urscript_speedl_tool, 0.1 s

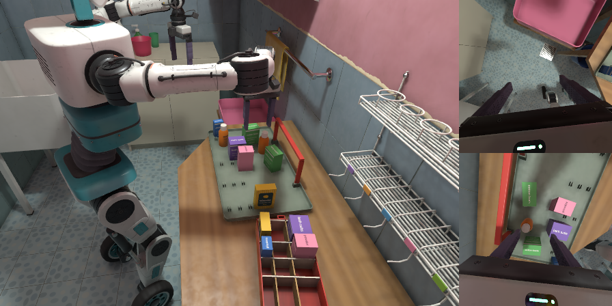R 118 552 895, 0 100 -1, -97 0 -26, 81. L -220 461 1314, 0 100 0, 65 0 -76, 128. Base. Camera 687, 1 61 79, 100 -2 0

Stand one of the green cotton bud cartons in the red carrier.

speedl(in_tool([-0.179, -0.015, 0.012, -0.07, -0.04, -0.06]), a=5) # right
rq_move(94) # right
speedl(in_tool([0.000, 0.000, 0.000, 0.00, 0.00, 0.00]), a=5) # left
rq_move(0) # left
set_base([0.000, 0.000, 0.00])
